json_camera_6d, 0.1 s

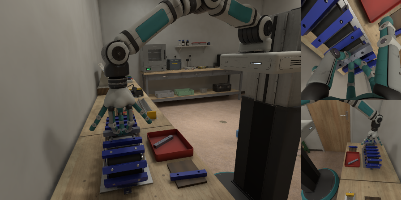R -97 102 565, 4 96 26, 21 25 -95, 15, tips 0 -14 145, 101 -33 139, 8 14 145, -8 14 145, -102 -33 139. Base. Camera 407, -4 -96 -26
{"arm": {"position": [-0.097, 0.102, 0.565], "rotation": [0.977, -0.095, 0.190, 0.208, 0.246, -0.946], "gripper": 0.015, "thumb": [0.000, -0.014, 0.145], "index": [0.101, -0.033, 0.139], "middle": [0.008, 0.014, 0.145], "ring": [-0.008, 0.014, 0.145], "little": [-0.102, -0.033, 0.139]}, "base": [0.000, 0.000, 0.000]}

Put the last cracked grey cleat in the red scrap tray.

{"arm": {"position": [-0.086, 0.075, 0.568], "rotation": [0.970, -0.089, 0.224, 0.241, 0.287, -0.927], "gripper": 0.000, "thumb": [0.000, 0.012, 0.125], "index": [0.097, -0.031, 0.141], "middle": [-0.005, -0.007, 0.128], "ring": [0.005, -0.007, 0.128], "little": [-0.099, -0.032, 0.140]}, "base": [0.000, 0.000, 0.000]}
